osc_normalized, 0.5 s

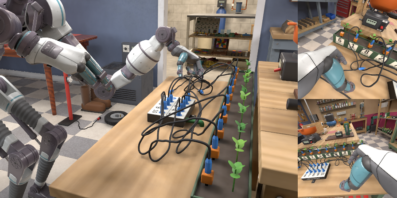R 702 -296 196, 17 62 -76, 97 -25 1, 50, tips 21 9 154, 21 106 155, 9 55 93. L 832 302 57, 23 -62 -75, -79 -57 22, 50, tips 21 -9 153, 22 -106 154, 9 -54 93. Base. Camera 1084 -857 409, -35 86 -37, 93 37 0

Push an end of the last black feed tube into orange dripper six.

[0.000, 0.000, 0.000, 0.000, 0.000, 0.000, 0.16, 0.000, 0.000, 0.000, 0.000, 0.000, 0.000, 0.000, 0.000, 0.000, -0.001, 0.002, -0.034, -0.006, 0.005, 0.004, 0.15, 0.000, 0.000, 0.000, 0.000, 0.000, 0.000, 0.000, 0.000, 0.000, 0.000, 0.000, 0.000]
